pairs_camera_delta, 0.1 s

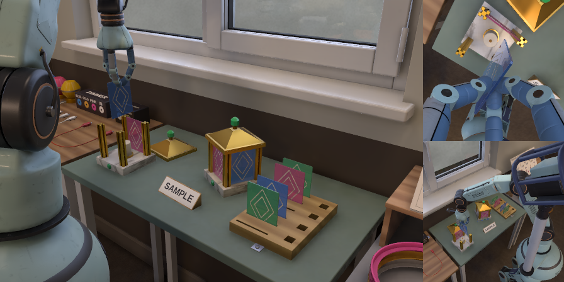R -253 -164 1096, 1 92 40, 82 22 -52, 1, tips 0 -9 147, 7 5 147, -6 4 147. Base. Camera 547, -1 -91 -41

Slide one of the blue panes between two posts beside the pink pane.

position x=-27 y=-4 z=+29 rotation rx=+0.5 ry=+4.4 rz=+2.5 grip=-1 thumb thumb_x=+0 thumb_y=+13 thumb_z=-6 index index_x=-7 index_y=-8 index_z=-6 middle middle_x=+8 middle_y=-9 middle_z=-5 | base forward=+0 left=+0 turn_left=+0.0
